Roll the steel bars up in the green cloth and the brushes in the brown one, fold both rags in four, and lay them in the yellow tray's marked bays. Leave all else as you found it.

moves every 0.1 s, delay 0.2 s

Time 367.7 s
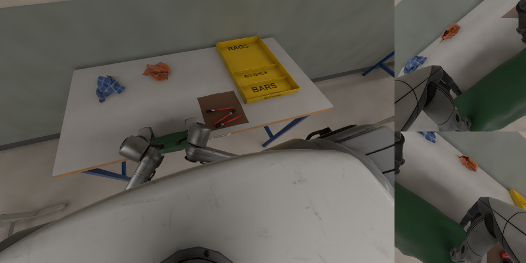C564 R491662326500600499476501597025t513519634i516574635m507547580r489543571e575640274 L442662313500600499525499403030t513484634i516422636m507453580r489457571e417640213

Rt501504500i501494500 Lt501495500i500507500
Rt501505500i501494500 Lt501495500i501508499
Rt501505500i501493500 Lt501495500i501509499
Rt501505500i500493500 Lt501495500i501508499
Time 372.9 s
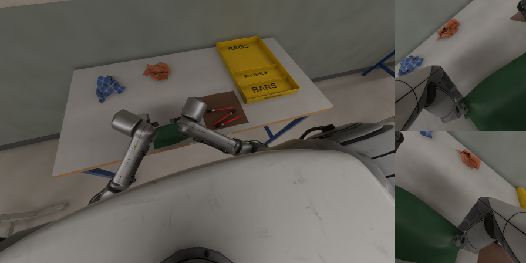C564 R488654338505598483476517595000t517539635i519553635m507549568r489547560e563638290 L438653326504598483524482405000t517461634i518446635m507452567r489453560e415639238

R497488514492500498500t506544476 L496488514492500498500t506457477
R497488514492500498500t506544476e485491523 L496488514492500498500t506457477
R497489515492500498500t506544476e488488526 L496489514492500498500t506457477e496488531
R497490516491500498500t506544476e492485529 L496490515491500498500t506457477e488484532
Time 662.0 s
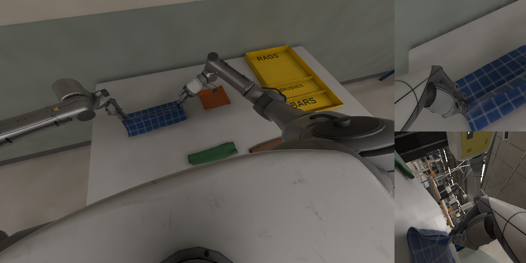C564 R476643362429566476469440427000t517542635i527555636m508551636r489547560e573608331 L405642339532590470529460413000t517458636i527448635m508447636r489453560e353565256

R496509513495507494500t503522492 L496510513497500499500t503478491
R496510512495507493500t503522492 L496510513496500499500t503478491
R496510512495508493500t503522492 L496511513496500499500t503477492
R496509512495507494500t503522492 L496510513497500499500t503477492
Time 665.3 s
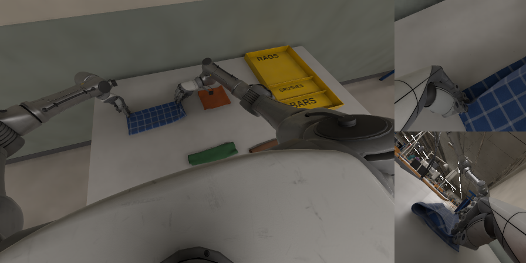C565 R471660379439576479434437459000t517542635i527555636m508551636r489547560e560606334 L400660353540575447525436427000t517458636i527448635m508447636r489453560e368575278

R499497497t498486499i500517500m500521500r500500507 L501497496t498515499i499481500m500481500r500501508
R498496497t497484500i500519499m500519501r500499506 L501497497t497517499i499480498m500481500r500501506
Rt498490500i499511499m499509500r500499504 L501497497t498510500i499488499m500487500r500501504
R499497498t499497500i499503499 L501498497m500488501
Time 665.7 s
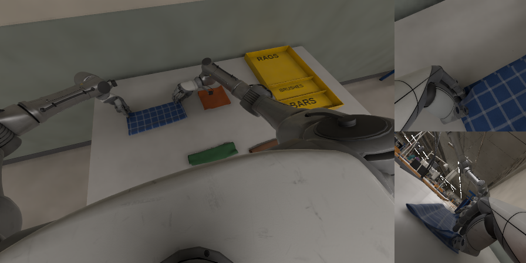C564 R470659378439577479434437459024t515531634i526571636m507572635r489545568e560607334 L401659353540575448525436427021t515470634i526431635m507434634r489455569e367574278

R498498498t500499500m500499500 L501499498i500500501m500489502
R498498498 L501499498t500499500
R499497498 L501498497m500491502
R499497498 L501498496
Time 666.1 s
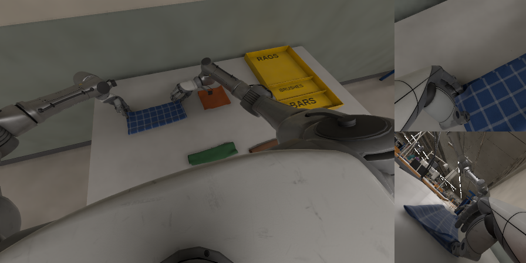C564 R469658378439577479434437459030t515527634i525574635m507574635r489543571e560607334 L401658352540575448525436427030t515473634i525426636m507427634r489457571e366573277

R499497498 Lm499493503
R499497498 L501499498
L501499498m499496502
Lm500498501
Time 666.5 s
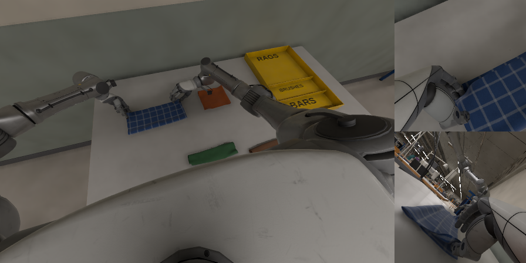C564 R468658377439577479434437459030t515528634i525574635m507574635r489543571e560607334 L401658351540575448525436427032t515472634i525426636m507423636r489457571e366573277

hold
Lm500499500
R502499499 L499500499m500501500
R504499500 L497500501
R508498502 L494499504m500501500
R512498505 L490498508
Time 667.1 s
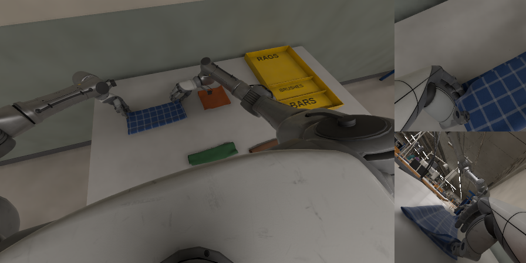C565 R469658377439577479434437459030t515528634i525574635m507574635r489543571e561607334 L401658351540575448525436427031t515472634i525426636m507424636r489457571e366573277

R515496506 L488496510
R515493506500501499500 L488494510500501501500m500501500
R514491505500501497500e510492505 L490491506502502501500
R511488503500502495500e513491505 L493488502504504502500
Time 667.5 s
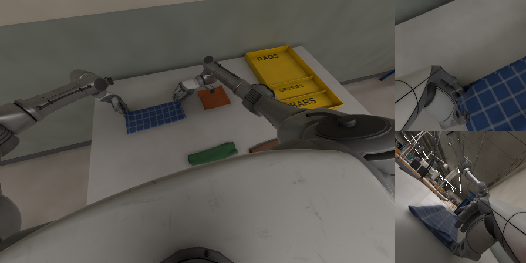C565 R474657380439577479434437459030t515528634i525574635m507573635r489543571e564606334 L397657355540575447524436427031t515472634i525426636m507425636r489457571e368572279

R506486501501503493500e515491504 L497486498506507503500
R502485499501504491500 L499484495507508503500
R501484499500505490500 L502484492508509503500
R500483500500506490500 L502484492508510504500
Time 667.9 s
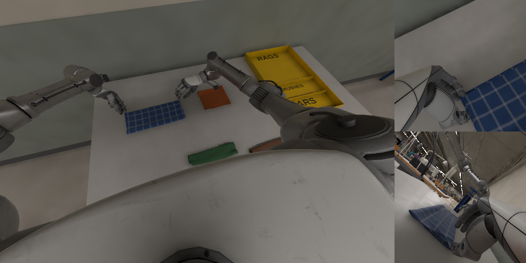C565 R478652381445582482428443461030t515528634i525574635m507573635r489543571e571602336 L394652356534579449521441422030t515472634i525426636m507426636r489457571e364569276

R499484499501505490500 L502485491508510504500
R499485499501504490500 L502486492508509503500
R500487499501504492500 L502488493506508502500
R500491499500504494500 L502491495504506502500
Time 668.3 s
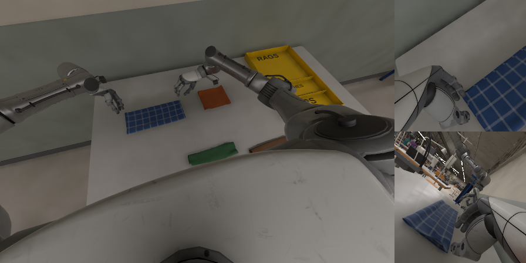C565 R478646382457589486417455467030t515528634i525574635m507573635r489543571e577597338 L394646353522587455512452413030t515472634i525426636m507426636r489457571e359565270

R500494500500502496500 L502494496503504501500
hold
R501498499
hold
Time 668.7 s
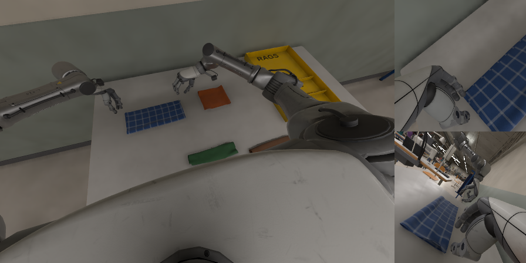C564 R478643382464593488412462470030t515528634i525574635m507573635r489543571e579594339 L394643352517590459506458409030t515472634i525426636m507426636r489457571e357564267

hold
R499499498t499497500i500503500m500504500 L503498498501502500500t500503500i500497500m500498500
R496499498501500499500t499493500i500507500m500507500 L505498496502505500500t499506500i500494500m500494500
R492498497501500498500t498490500i500510500m500510500 L508499494503509500500t499509500i500491500m500491500e499498499
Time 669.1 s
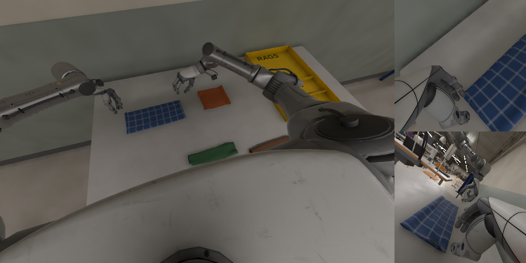C565 R478643382464593488412462470031t515527634i525574635m507574635r489543571e579594339 L394643352516590460505458409031t515473634i525426636m507425636r489457571e357564267

R490498496501500497500t498489500i500511500m500511500 L511499493504511500500t498510500i500490500m500489500
R489499495501501496500t498489500i500511500m500511500 L513499492505513499500t498511500i500489500m500489500
R488499495502501496500t498489500i500511500m500511500 L515499490506514499500t498511500i500489500m500489500
R488498494502500497500t498490500i500510500m500510500 L515499490506515499500t498511499i500489499m500490499
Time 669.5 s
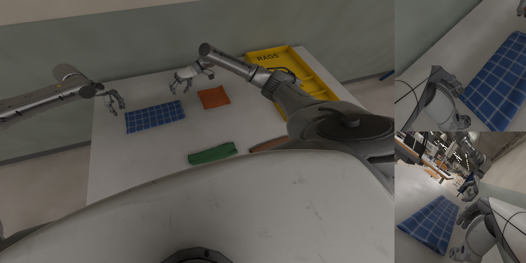C565 R474643381468594489411466470056t513515634i525587635m507587635r489543571e577593341 L398643349511592463491463407054t513484634i526414636m507413636r489457571e356563265

R488498494501500497500i500506500e489494506 L514499490505515499500
R488499495501500497500m500503500 L514499491505514499500i500496500
R488499496502500496500 L515499491505514499500t500501500m500499500
R488499495502500496500 L515499490506515499500
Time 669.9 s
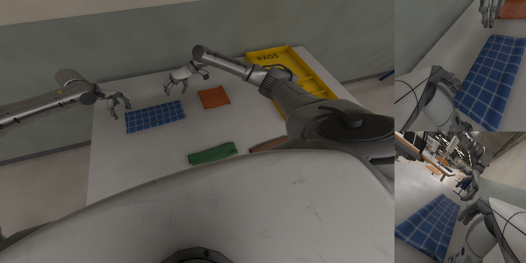C564 R469643379473596491409471469075t511505634i525596635m507597635r489543571e573591343 L404643346504595469471471409075t511495634i526403635m507404635r489457571e355564262

R487498495502500497500 L515499490506515499500
R487498494501500497500 L515499490505514500500
R488499494501500497500 L514499490505514500500
R488499495501500496500 L514499490505514499500
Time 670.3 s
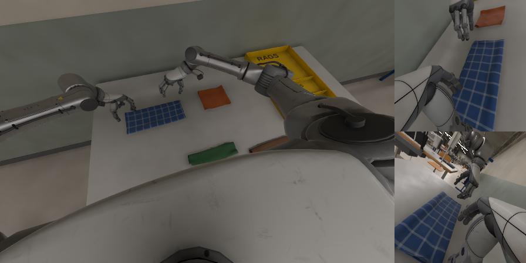C564 R463643378478597493408477469076t511505634i525596635m507597635r489543571e569590344 L410643343499597476452479415075t511495634i526403636m507403635r489457571e354565260

R488499495502501496500 L515499491505515499500
R487498495502501497500 L515499491506515499500
R487499494502500497500 L516499491506514499500
R485500494501500496500 L518500493505514499500
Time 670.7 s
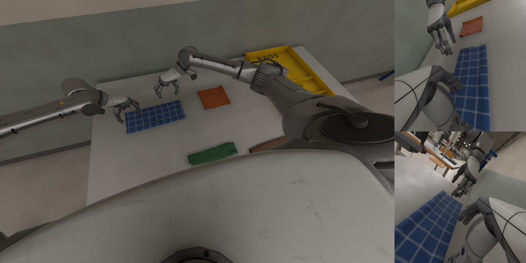C564 R458643376484598495406483469076t511505634i525596635m507597635r489543571e564588346 L415643339495599485434486426075t511495634i526403636m507403635r489457571e354565258

R482502492501500496500 L522502496504515498500
R478503491502500496500 L526504499504515497500e507502515
R475504490502500496500 L528505501503515497500e509504518
R474505489502500496500 L531504502503515497500e511506520
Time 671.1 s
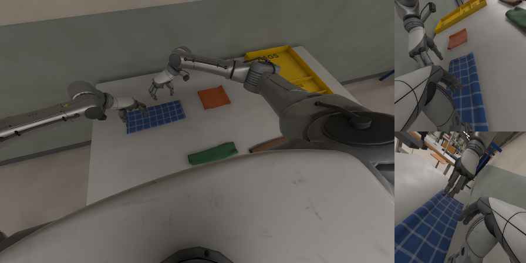C564 R450644373489599496406489469076t511505634i525596635m507597635r489543571e556588347 L424644338495600493420492441075t511495634i526403636m507403635r489457571e355566261

R474505489502500496500 L531506502503514497500
R475507489502500496500 L530507503503514497500
R477509490502500496500 L527509503503513497500
R483513492 L521513502502509498500
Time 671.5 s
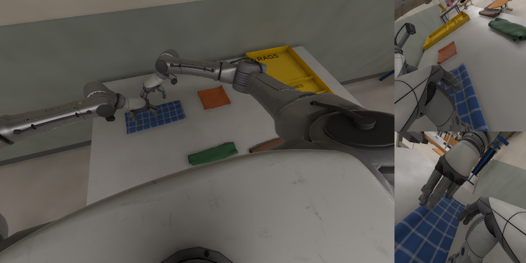C564 R439647369496600498405496469076t511505634i525596635m507597635r489543571e544587346 L436647340499600498409498459075t511495634i526403636m507403635r489457571e360569269

R490516495501501499500 L513517501501505499500
R496516497 L507516500501503499500
R500512498501500500500 L504512499
R501506498 L502506498
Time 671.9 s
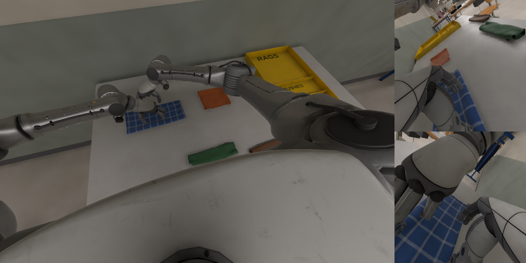C565 R434654367499600499405499469076t511505634i525596635m507597635r489543571e537590344 L442654341501600500405501469075t511495634i526403636m507403635r489457571e364574272

hold
hold
hold
R501500500 L501500500
R501501500 L501502500
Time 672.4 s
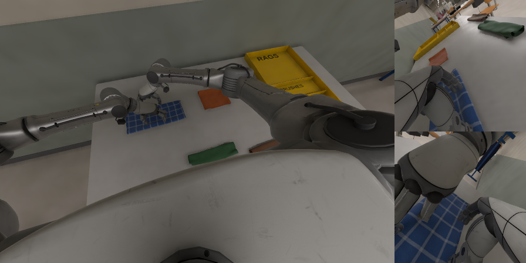C564 R434656367499600500405499469076t511505634i525596635m507597635r489543571e537591344 L443656341501600500405501469075t511495634i526403636m507403635r489457571e364575272

R501504499 L501504500
R502506499e495499500 L501506499
R502507499e495500499 L502507499
R502507500 L502508500
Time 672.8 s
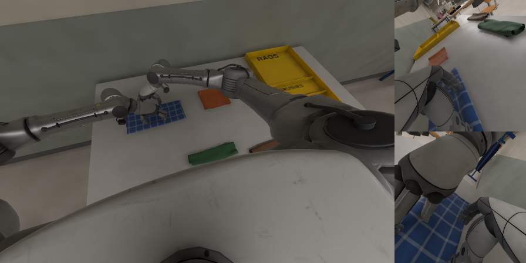C564 R434658367499600500405499469076t511505634i525596635m507597635r489543571e536591343 L443658341501600500405501469075t511495634i526403636m507403635r489457571e365577272

R501508499 L501508500
R501507500 L500507500
R501504499 L501504500
R501502499 L502502499
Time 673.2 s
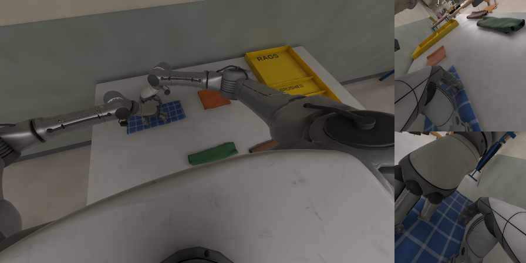C564 R434661367499600500405499469076t511505634i525596635m507597635r489543571e535592342 L443661341501600500405501469075t511495634i526403636m507403635r489457571e366579273

L502501499
Rt500501500
hold
Rt500501499
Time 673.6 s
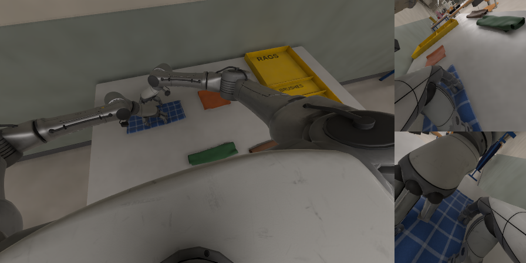C564 R434662368499600500405499469076t511505634i525596635m507597635r489543571e535592342 L443662341501600501405501469075t511495634i526403636m507404635r489457571e366579273

Ri500498500m500498500 Lt500498500i500501500m500502500
Rt501504500i500494500m500495500 Lt501494500i500504500m500505500
Rt501507500i500491500m500491500 Lt501491500i500508499m500509500
Rt502510501i500489500m500489500 Lt502488501i500510500m500511501
Rt502512500i500489500m500488500 Lt502488500i500511500m500512500
Rt502512500i500489500m500488500 Lt502489500i500511500m500512500
Rt502510500i500494500m500489500 Lt502491500i500511500m500510500
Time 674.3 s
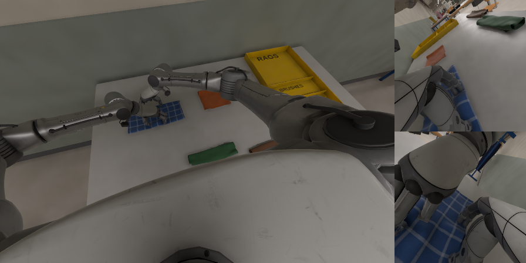C564 R434662368499600500405499469060t512511634i525586635m507587635r489543571e535592342 L443662341501600501405501469058t512487634i526412635m507413635r489457571e366579273

Rt502510500i500495500m500495500 Lt501491500i500505500m500505500
Rt500499500i500499500m500499500 Lt500497500i500505500m500503500
Rt500506499i500495499m500497499r500500499 Lt501496500
Rt501512498i499492499m500492498r500500497 Lt500500499i500501500
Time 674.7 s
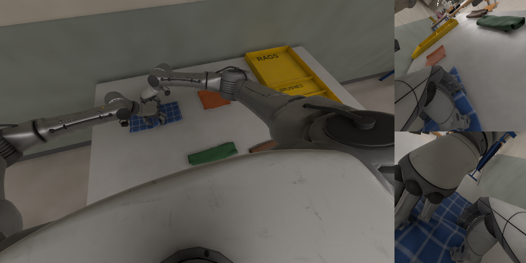C564 R434662368499600500405499469039t514522634i525577635m507576635r489543571e535592342 L443662341501600501405501469038t514478634i526423635m507424635r489457571e366579273

Rt501516497i499490498m499491497 Lt500493499i500503499m500503499r500500499
Rt501514497i499492499m499492498r500500497 Lt501486497i499506499m500506498r500500497
Rt500509498i500494499m500494499r500500497 Lt501482497i499508499m500508498
Rt499501500i500498500m500498501r500500497 Lt501486497i499507499m500507498r500500497
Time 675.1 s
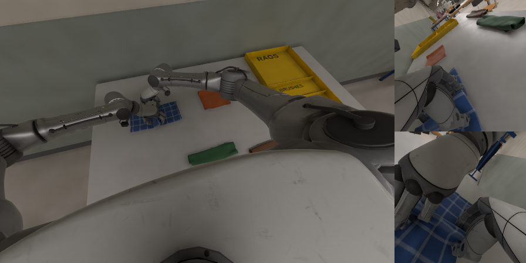C564 R434662368499600500405499469019t516533632i525568634m506568633r489543568e535593342 L443662341501600501405501469033t514475634i526426635m507426635r489457571e366579273

Rt498497502r500500497 Lt500494499m500504500r500500497
Rt498495502i500500501r500501497 Lt499500501i500502500r500500497
Rt499495502m500500501 Lt498504502i501500501r500500497
Ri501500501r500502499 Lt498505502m500500501r500499497
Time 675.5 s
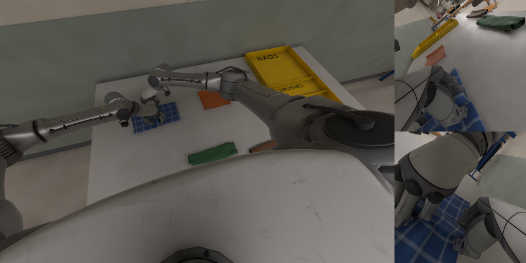C564 R434662367499600500405499469013t516536632i525565634m506565633r489543565e535593342 L443662341501600500405501469011t517460631i524433634m507434633r489457567e366579273

Rr500501501
Rr500500503 Lr500498500
Rt499498501m500499501r500499503 Lt499502501r500499502
Rr500499503 Lm500500501r500500503
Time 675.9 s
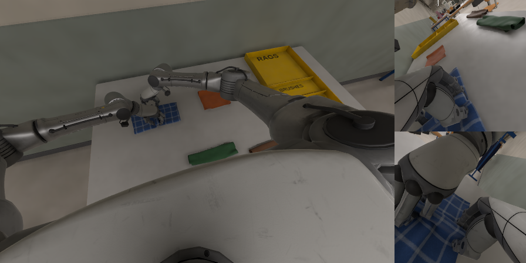C564 R434662368499600500405499469016t516533633i525565635m506565634r489545564e535592342 L443662341501600501405501469014t516464633i525434635m507434634r489456563e366579273

Rr500499503 Lt499503501r500501503
Ri500499500 Lr500501503
hold
Rr500500501 Lr500500502
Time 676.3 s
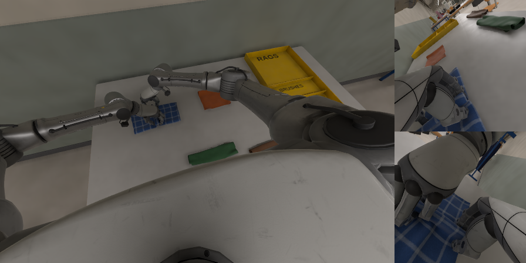C564 R434662368499600500405499469015t516533634i526565635m506564635r489544568e535592342 L443662341501600501405501469015t516465634i525433635m507434635r489456567e366579273

hold
Rr500500501
hold
Lr500500501
Rt499500500i500499500m500499500 Lt500501500i500501500m500501500
Rt500505499i499496500m500496499r500500499 L500500499t500495499i500503500m500503499r500501500
R502498499t501511497i499494499m500494498r500500497 L500499499t501489497i499506499m500506498r500500497
R501497499t501515496i499492498m500492497 L501497499t501486496i499507498m500507497
R501497499t501513496i499493497r500500497 Lt501488496i499506498m500506498r500500497
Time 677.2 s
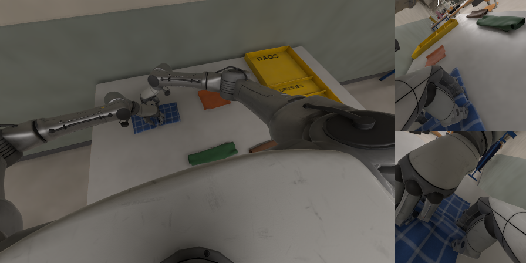C564 R434662367499600500405499469008t516537633i525561635m506561634r489544568e535592342 L443662341501600500405501469008t517461633i525436635m507437634r489456569e366579273

R501497499t500510497i499494498m500495498r500500497 L501497499t500492498i499505499m500505499r500500497
Rt500510497m500495498 L501498499t500493498
Rt500510497m500494498r500501497 Lt500492497m499505498r500499497
Rt500511497i499493498r500501497 Lt500491497i500506498m499506498r500499497
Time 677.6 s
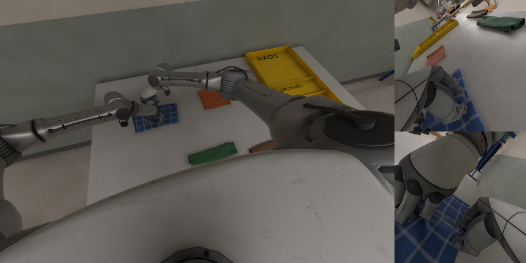C564 R434661367499600500405499469003t517540632i525559634m507559634r489544565e536592342 L443661341501600500405501469001t518456632i525439634m507440634r489456565e366579273

Rt500511497m499493498 Lt500490497
Rt501512496m499493497r500501498 Lt500491497r500499498
Rt501512496i499492498 Lt500490496i499507498m500506497
Rt501513496m499492497r500501499 Lt500490496r500499499
R501498499t501513496r500501499 Lt500489496
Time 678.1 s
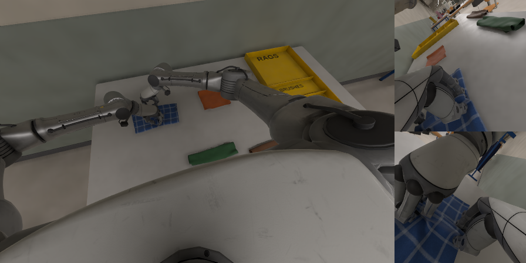C564 R434661367499600500405499469002t517540633i525559635m507558635r489545561e536592342 L443661341501600500405501469001t518457632i526439634m506440634r489455561e366579273

R501495499t501514496i498492497 L501495499t500489496
R501491499t501515495i498492497m500492496 L501491499t500489496m499507497
R501485499t501515495i498491497 L501485499t500489496
R502481500t501515495m500491496 L501481499t500489496
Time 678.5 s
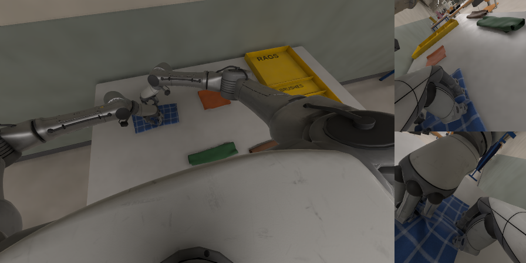C565 R434660367499600500405499469002t517540634i526558635m506558635r489546560e536592343 L443660341501600500405501469001t517457632i526440635m507440634r489454561e365578272

R502477500t501515495 L501477499t501489496
R501476499t501516495 L502476499t501489496
R501475499t501516495 L502476499t501489496
R501475499t501516495i498491497 L501475499t501489496
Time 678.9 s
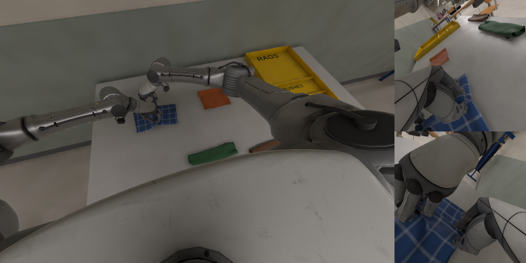C564 R434652367499600500405499469002t517539634i526557636m507557635r489546560e538588345 L443652341501600501405501469001t517457632i526440635m506441634r489454561e363573272

R501475500t501516494 L501475499t501489496
R501475499t502516494i497490496 L501475499t501489496
R502475499t502517494m499490495 L501475499t501489496e497484503
R501475500t502517494e501486506 L502475499t501489496e497484503
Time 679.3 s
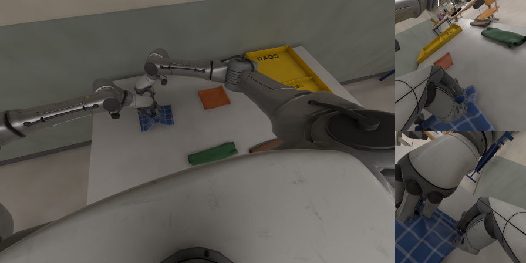C564 R434642367499600500405499469002t517539634i526557636m507557635r489546560e540584347 L443642341501600501405501469001t517457632i526440635m506441634r489454561e361568272

R501475499t502517494e500485506 L502475499t501489496e498485502
R501475499t502517494 L501475499t501489496e498487501
R501475500t502517494 L501475499t501489496e498487501
R501475500t502517494 L501476498t501489496e498487501
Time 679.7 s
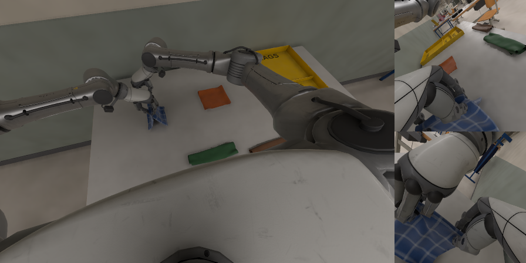C565 R434632367499600500405499469002t517539634i525557636m508557635r489546560e541578350 L443632341501600501405501469001t517457632i526440635m506441634r489454561e360561272

R501475500t502517494 L501475499t501489496e498485501
R502475499t502517494 L502475499t501489496
R502475499t502517494 L502475499t501489496
R501475500t502517494 L501476499t501489496
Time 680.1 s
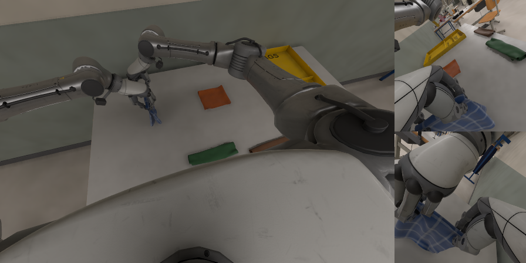C565 R434622367499600500405499469002t517539634i525557636m508557635r489546560e541573352 L443622341501600501405501469001t517457632i526440635m506441634r489454561e359555272

R501477499t502517494 L501477499t501489496
R501479499t502517494 L501479498t501489496
R501483499t502517494 L502483499t501489496
R501488500t502517494 L502488499t501489496
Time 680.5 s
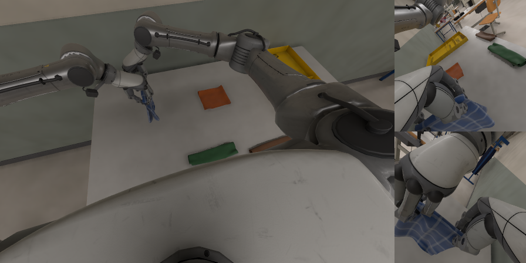C565 R434612367499600500405499469002t517539634i525557636m508557635r489546560e542568353 L443612341501600501405501469001t517457632i526440635m506441634r489454561e358550272

R501494500t502517494 L501494499t501489496
Rt502517494 Lt501489496
Rt502517494 L501499499t501489496
Rt502517494 Lt501489496
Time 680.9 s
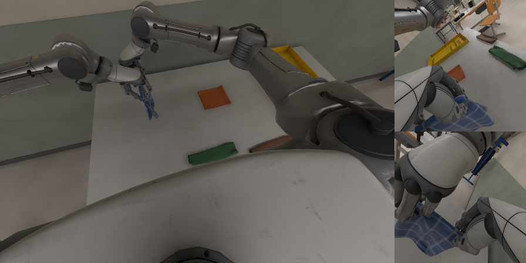C564 R434608367499600500405499469002t517539634i525557636m508557635r489546560e541566354 L443608341501600501405501469001t517457632i526440635m506441634r489454561e358548272

Rt502517494 Lt501489496
Rt502517494 Lt501489496
Rt502517494 Lt501489496
Rt502517494 Lt501489496
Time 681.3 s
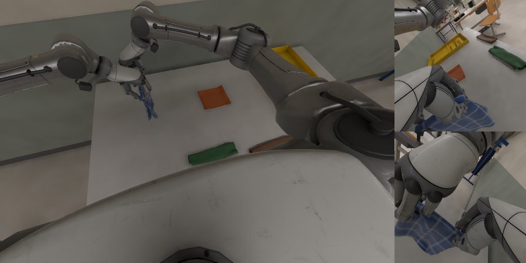C565 R434608367499600500405499469002t517539634i525557636m508557635r489546560e541566354 L443608341501600500405501469001t517457632i526440635m506441634r489454561e358548272

Rt502517494 Lt501489496
Rt502517494 Lt501489496
Rt502517494 Lt501489496
Rt502517494 Lt501489496
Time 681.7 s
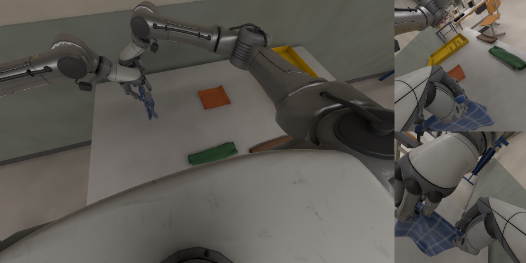C565 R434608367499600500405499469002t517539634i525557636m508557635r489546560e541566354 L443608341501600500405501469001t517457632i526440635m506441634r489454561e358548272

Rt502517494 Lt501489496 B500498500
Rt502517494 Lt501489496 B500493500
Rt502517494 Lt501489496 B500486500
Rt502517494 L504499500500500500500t501489496 B500479500
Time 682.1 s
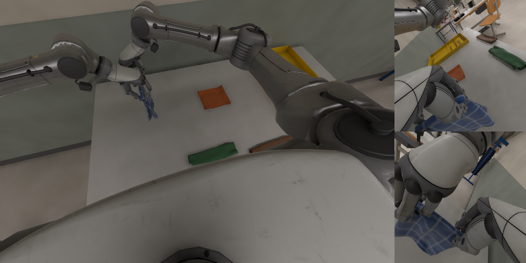C564 R434608367499600500405499469002t517539634i525557636m508557635r489546560e542566354 L443608341501600500405501469001t517457632i526440635m506441634r489454561e359548272

Rt502517494 Lt501489496 B500473499
Rt502517494 Lt501489496 B500466499
Rt502517494 Lt501489496 B501460499
Rt502517494 Lt501489496 B501454500
